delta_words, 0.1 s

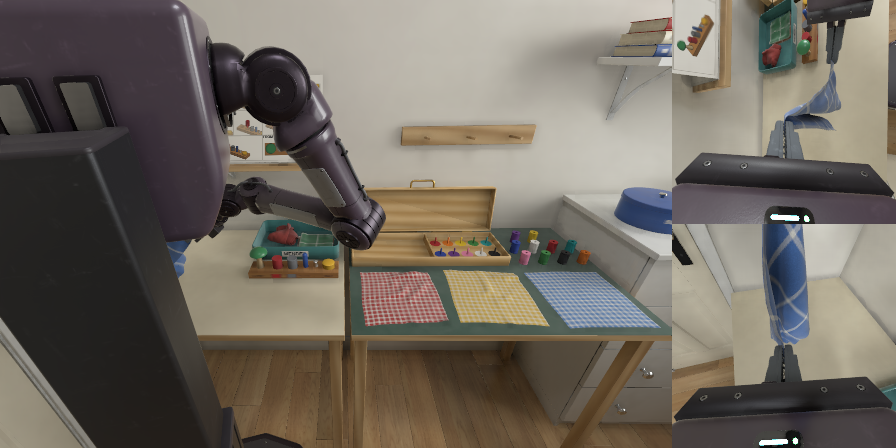R -430 447 756, -74 63 22, 22 -9 97, 2. L -590 279 789, 36 78 50, -8 56 -82, 2. Base. Camera 1482, -1 48 88, 100 2 0

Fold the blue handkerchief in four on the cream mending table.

R right 10 up 4 near 2 tipright 6 close 1 L left 8 down 14 near 4 tipnear 3 ccw 1 tipleft 2 open 3 B500500500
